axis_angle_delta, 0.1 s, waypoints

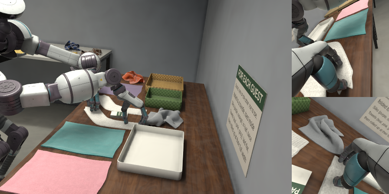R 964 -191 823, 2 -1 -100, 100 0 2, 50, tips 22 23 153, 30 93 154, 6 94 154. L 703 -68 825, 1 -2 -100, -60 80 -2, 50, tips 21 -23 153, 30 -93 154, 6 -93 155. Base. Camera 1146 -1434 1402, -10 94 -33, 99 14 9

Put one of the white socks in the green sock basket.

right position: 0.0 0.0 -0.2; rotation: -0.31 0.95 -0.03 0.3; gripper: 5.0; thumb: 0.0 -0.1 0.0; index: 0.0 0.0 0.0; middle: 0.0 -0.1 0.0
left position: 0.0 0.0 -0.2; rotation: 0.49 0.87 0.06 0.5; gripper: 4.9; thumb: 0.0 0.0 0.0; index: 0.0 0.0 0.0; middle: 0.0 0.1 0.0
base: 0.0 0.0 0.0
